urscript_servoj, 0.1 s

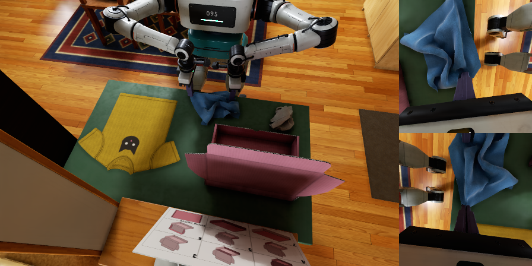R joints 105 24 -103 108 -78 79 -8, 392 -56 37, 0 1 -100, 100 0 0, 2. L joints 110 39 -112 122 98 -74 -1, 364 140 14, 0 -1 -100, -98 -17 0, 0. Torso joints 207. Base. Camera 1058 180 903, -46 -15 -87, -22 97 -5
servoj([1.8388, 0.4140, -1.7895, 1.8914, -1.3674, 1.3874, -0.1407]) # right
rq_move(251) # right
servoj([1.9160, 0.6843, -1.9508, 2.1357, 1.7173, -1.2926, -0.0166]) # left
rq_move(255) # left
set_torso([0.207])
set_base([0.000, 0.000, 0.0000])

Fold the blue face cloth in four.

servoj([1.8385, 0.4134, -1.7894, 1.8896, -1.3669, 1.3879, -0.1427]) # right
rq_move(255) # right
servoj([1.9088, 0.6838, -1.9525, 2.1177, 1.7152, -1.2915, -0.0337]) # left
